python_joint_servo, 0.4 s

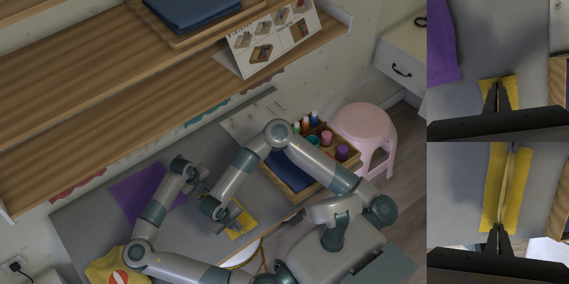R joints 116 -15 -99 96 -60 93 -76, 388 129 32, -1 -37 -93, 0 -93 37, 4. L joints 93 42 -81 105 -75 81 -116, 591 125 30, 0 -37 -93, 0 -93 37, 4. Torso joints 548. Base. Camera -320 573 1588, 55 -30 -78, -57 -82 -8
right.servo_j([2.025, -0.254, -1.736, 1.675, -1.048, 1.629, -1.325])
right.gripper.move(0.004)
left.servo_j([1.630, 0.726, -1.420, 1.828, -1.316, 1.406, -2.031])
left.gripper.move(0.004)
torso.move(0.548)
base.move(0.000, 0.000, 0.000)

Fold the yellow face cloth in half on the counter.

right.servo_j([2.024, -0.256, -1.737, 1.673, -1.049, 1.630, -1.324])
right.gripper.move(0.000)
left.servo_j([1.642, 0.733, -1.441, 1.829, -1.304, 1.385, -2.041])
left.gripper.move(0.000)
